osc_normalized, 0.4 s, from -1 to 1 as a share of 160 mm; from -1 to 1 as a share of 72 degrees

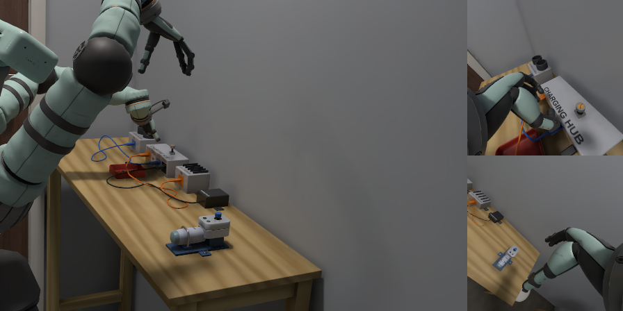R 457 -100 428, 0 0 -100, 100 0 0, 81, tips 13 -10 103, 18 89 104, 3 90 105. L 695 499 104, 50 -3 -87, -5 -100 0, 23, tips 14 -15 90, 13 -64 91, 5 -37 62. Base. Camera -43 -1273 614, 49 83 -27, 87 -48 9

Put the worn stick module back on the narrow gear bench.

[0.002, -0.005, -0.001, 0.000, 0.000, 0.000, -1.00, 0.000, 0.000, 0.000, 0.000, 0.000, 0.000, 0.000, 0.000, 0.000, 0.183, -0.266, 0.063, 0.004, 0.004, -0.027, 0.43, 0.000, 0.000, 0.000, 0.000, 0.000, 0.000, 0.000, 0.000, 0.000, 0.000, 0.000, 0.000]
